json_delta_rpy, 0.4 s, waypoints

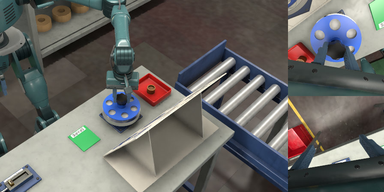R 394 -134 170, 0 0 -100, 0 100 0, 110. L 571 285 100, 0 0 -100, -55 -83 0, 38. Base. Camera 1363 -247 1151, -53 43 -73, 56 83 7

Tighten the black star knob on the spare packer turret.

{"right": {"position": {"x": 0.0, "y": 0.1, "z": 0.1}}, "left": {"position": {"x": -0.3, "y": 0.3, "z": -0.1}, "rotation": {"roll": 0.0, "pitch": 0.0, "yaw": -46.9}, "grip": 0.23}}
